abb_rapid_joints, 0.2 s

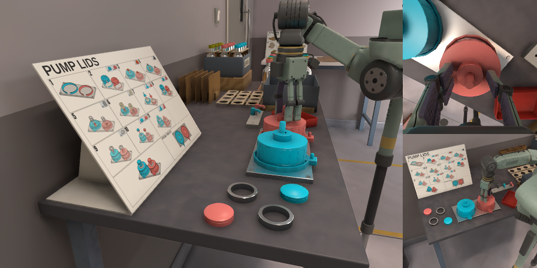R joints 69 109 -64 137 122 -92 55, 510 34 91, 0 0 -100, 31 -95 0, 57. Torso joints 571. Base. Camera 712 797 315, 4 -94 -35, -100 -3 -2
MoveAbsJ [68.8,109.4,-64.1,136.6,122.0,-92.3,54.8], vmax, fine, tool0;
g_MoveTo 56.5;
Set_torso [570.8];
Set_base [0.0,0.0,0.0];

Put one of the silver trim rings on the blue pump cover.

MoveAbsJ [68.3,110.8,-60.4,133.6,125.4,-95.0,54.3], vmax, fine, tool0;
g_MoveTo 72.5;
Set_base [0.0,0.1,0.0];
